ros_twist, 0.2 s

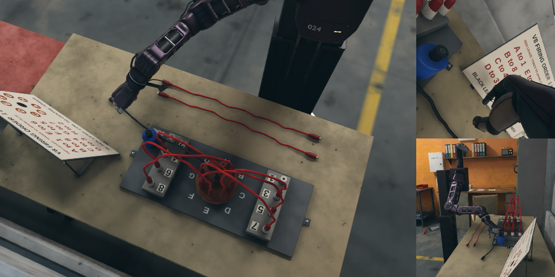R 329 -569 111, -10 -31 -95, 91 -40 4, 14, tips 13 21 104, 12 58 105, 5 36 62, -8 34 56, -18 33 50. Base. Camera 854 -160 1178, -40 -10 -91, -22 98 -1

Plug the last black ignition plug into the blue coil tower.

twist: {linear: {x: -0.100, y: -0.119, z: -0.071}, angular: {x: -0.89, y: 0.49, z: -0.05}}
gripper: {position: 0.014}
thumb: {thumb_x: 0.000, thumb_y: 0.000, thumb_z: 0.000}
index: {index_x: 0.000, index_y: 0.000, index_z: 0.000}
middle: {middle_x: 0.000, middle_y: 0.000, middle_z: 0.000}
ring: {ring_x: 0.000, ring_y: 0.000, ring_z: 0.000}
little: {little_x: 0.000, little_y: 0.000, little_z: 0.000}
cmd_vel: {linear: {x: 0.000, y: 0.000}, angular: {z: 0.00}}
